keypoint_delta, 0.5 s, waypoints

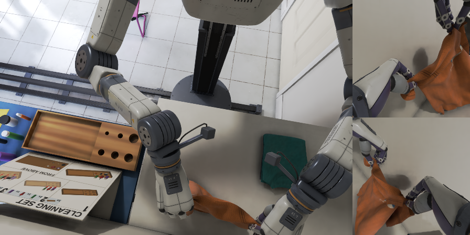R 9 562 -51, 8 94 -33, 22 -34 -91, 0, tips 15 34 124, 22 48 125, 6 49 126, -12 47 122, -28 49 109. L 195 601 -111, -20 94 -28, 55 35 76, 0, tips 16 -37 125, 22 -51 126, 6 -52 126, -12 -47 122, -27 -49 109. Base. Camera 893, -2 95 30, 100 2 0

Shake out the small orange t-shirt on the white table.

R521575556494505523493509522t504536483i497480490m499487493r500500500l500500500 L510567552516506519517510517t504462480i496521490m499511494r500499500l500500500 B500500500
